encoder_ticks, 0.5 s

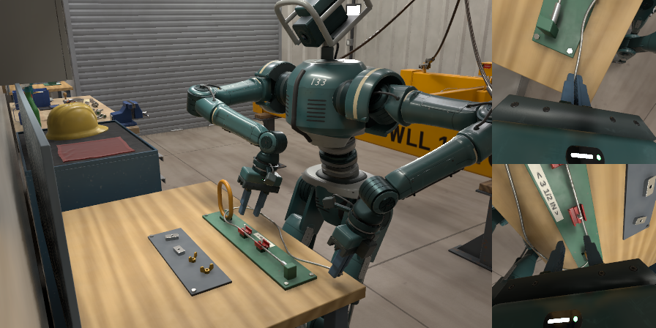R joints 89 -1 -107 103 -108 88 30, 359 44 65, 28 -17 -95, 93 -19 31, 36. L joints 33 92 -59 115 -84 48 -69, 356 374 36, 19 -32 -93, -98 -10 -17, 4. Torso joints 431. Base. Camera 981 945 558, -54 -79 -31, -82 57 -2
3062,2034,835,3226,822,3053,2389,36,2422,3095,1374,3354,1093,2595,1257,4,431,0,0,2048

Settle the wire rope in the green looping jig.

3062,2035,836,3225,824,3053,2390,36,2443,3109,1403,3170,1260,2694,1010,0,431,0,0,2048
